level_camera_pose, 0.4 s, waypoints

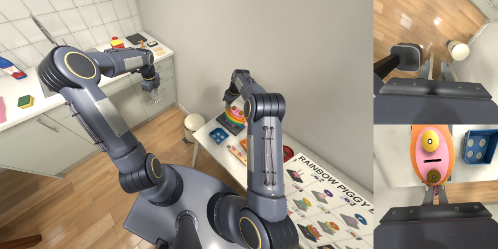R 269 623 533, 0 100 0, -76 0 -65, 12. L -189 531 540, 0 100 0, 37 0 93, 29. Base. Camera 750, 0 85 53, 100 0 0
R567656383500600500424500435012 L453633385500600500537500593029 B500500500

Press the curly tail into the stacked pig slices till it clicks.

R567655383500600500424500435000
